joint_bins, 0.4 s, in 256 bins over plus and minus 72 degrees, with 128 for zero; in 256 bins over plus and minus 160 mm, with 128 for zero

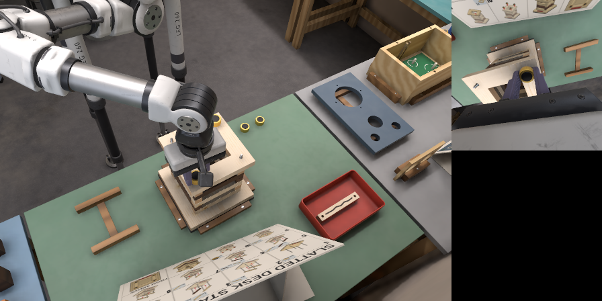R joints 70 109 -88 116 -72 84 50, 664 -73 207, 0 0 -100, -7 -100 0, 27. Torso joints 661. Base. Camera 980 -242 841, -45 34 -83, 53 84 6

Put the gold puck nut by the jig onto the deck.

128 127 129 128 127 130 212 0 127 128 128 128
